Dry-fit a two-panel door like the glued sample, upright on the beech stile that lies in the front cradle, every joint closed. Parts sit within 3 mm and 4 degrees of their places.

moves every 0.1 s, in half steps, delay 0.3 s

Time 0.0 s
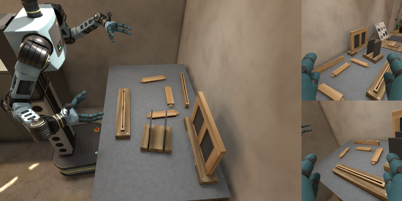C545 R435653393568515572566530431112t519434631i519566631m481566631r481434631e343661404 L456633526569514429428503431112t519566631i519434631m481434631r481566631e351661572

hold
B501497500
B505491498
B510482496
L504500493 B514472495
B519464493
B523457492
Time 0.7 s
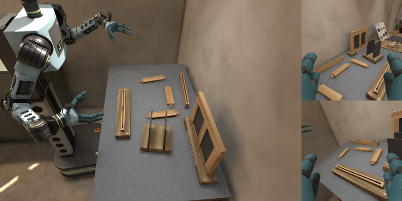C545 R435653391569515571566530431112t519434631i519566631m481566631r481434631e344661403 L457632524569514429428503431112t519566631i519434631m481434631r481566631e352661570

B525451491
R500500500 B527446490
B529443489
B530441489
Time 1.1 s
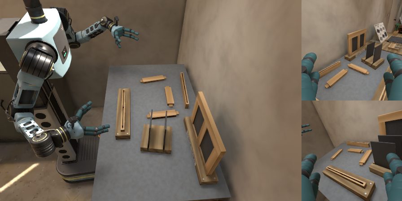C545 R446653373570515570564530429112t519434631i519566631m481566631r481434631e353662390 L470633506567514427426503433112t519566631i519434631m481434631r481566631e365661557

B531440488
B530441489
B528444489
B526449490
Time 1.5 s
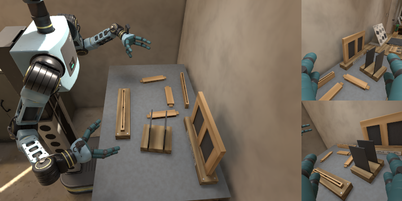C545 R459653348572515568562530427112t519434631i519566631m481566631r481434631e367661368 L488633480565514425424503435112t519566631i519434631m481434631r481566631e384661534

B524454491
B521460493
B517468494
B512477496
